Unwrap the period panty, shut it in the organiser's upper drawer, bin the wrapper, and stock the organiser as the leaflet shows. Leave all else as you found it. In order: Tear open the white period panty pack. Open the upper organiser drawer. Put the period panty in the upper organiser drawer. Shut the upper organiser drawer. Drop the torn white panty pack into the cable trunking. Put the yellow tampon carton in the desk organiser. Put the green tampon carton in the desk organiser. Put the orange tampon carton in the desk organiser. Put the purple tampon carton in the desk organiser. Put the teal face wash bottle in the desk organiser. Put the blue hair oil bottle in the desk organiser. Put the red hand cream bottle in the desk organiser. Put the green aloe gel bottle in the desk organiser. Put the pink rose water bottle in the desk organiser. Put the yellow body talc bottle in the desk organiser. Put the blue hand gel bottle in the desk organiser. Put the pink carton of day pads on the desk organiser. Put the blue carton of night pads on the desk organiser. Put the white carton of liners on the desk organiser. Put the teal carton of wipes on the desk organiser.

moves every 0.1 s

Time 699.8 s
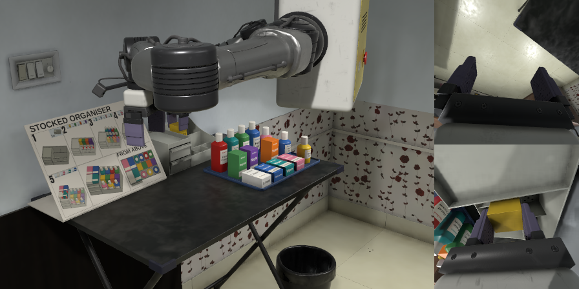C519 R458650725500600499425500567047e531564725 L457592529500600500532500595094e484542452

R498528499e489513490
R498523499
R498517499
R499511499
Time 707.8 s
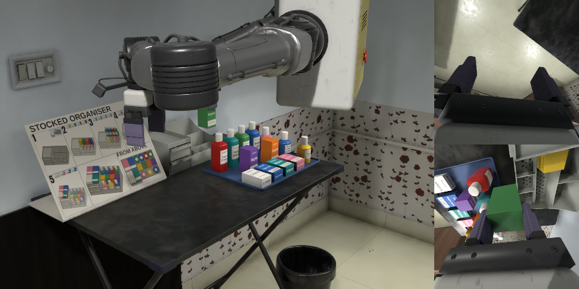C519 R486624710500600499426501567049e558550735 L457592529500600500532500595094e484541452

R468518535
R468518535
R470517534
R474516530e474507492
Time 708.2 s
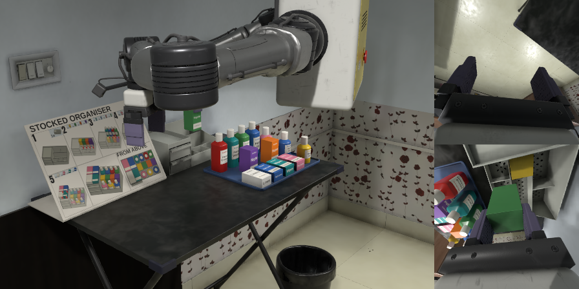C519 R471632727500600499426501567049e547554732 L457592529500600500532500595094e484541452

R480513522501499500500
R487508514
R494504507
hold
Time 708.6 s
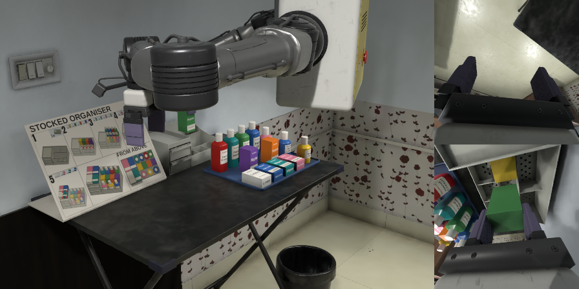C519 R466635732500600500425500567049e540556730 L457592529500600500532500595094e484541452

hold
hold
R500505500
R500510500
R500517500
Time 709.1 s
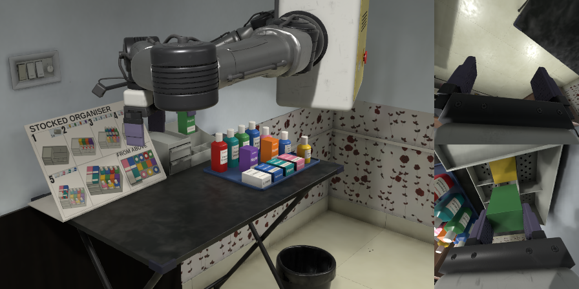C519 R466636733500600500425500566049e540557730 L457592529500600500532500595094e484541452

R500522500
R499527500500500501500
R498529501
R498529500
